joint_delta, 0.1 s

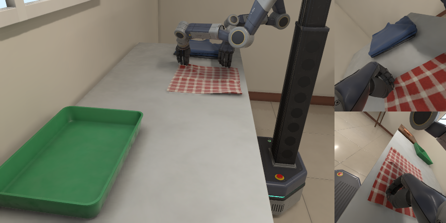R joints -37 -22 14 108 40 -69 -66, 250 -42 27, 0 2 -100, 13 99 2, 0, tips 15 48 121, 21 56 125, 5 54 124, -12 51 122, -27 54 109. L joints -6 31 -22 57 46 -71 -66, 478 -42 24, -6 -1 -100, -11 99 -1, 0, tips 15 -45 122, 21 -57 125, 4 -54 123, -13 -53 122, -28 -54 109. Torso joints 660. Base. Camera 341 1494 531, 14 -87 -47, -99 -16 0

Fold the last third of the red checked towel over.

R502499505509507490498500t500496503i500496500m499498501r500497500l500495500 L501502500507499493505500t502491496i499508497m500500500r500500500l500500500 B500500500
